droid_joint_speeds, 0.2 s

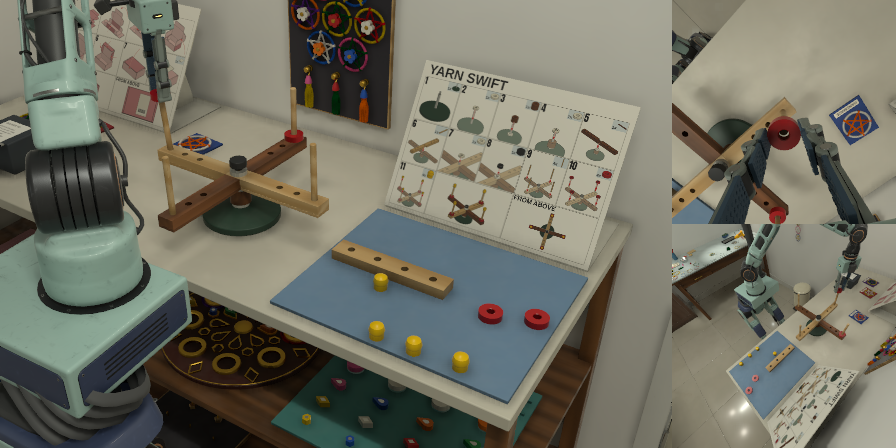R joints -47 37 -24 77 15 69 53, 517 301 1014, 1 0 -100, 51 86 0, 38. Torso joints 340. Base. Camera -554 -721 1610, 73 43 -54, 50 -86 0

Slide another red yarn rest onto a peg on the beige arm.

[0.00, 0.01, 0.01, 0.04, 0.01, -0.05, -0.01, 0.76, 0.000, 0.000, 0.000, 0.00]
